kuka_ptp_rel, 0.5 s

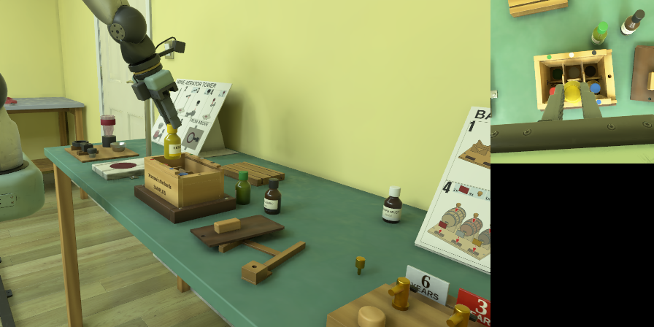R joints 46 0 19 140 35 21 -58, 404 -135 201, 44 0 -90, -1 -100 0, 22. Torso joints 520. Camera -11 -947 332, 60 77 -24, 79 -61 3

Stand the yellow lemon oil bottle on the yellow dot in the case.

PTP_REL {A1 -0.02, A2 2.07, A3 0.01, A4 1.35, A5 5.38, A6 -3.09, A7 -6.55}
GRIP(0.0)
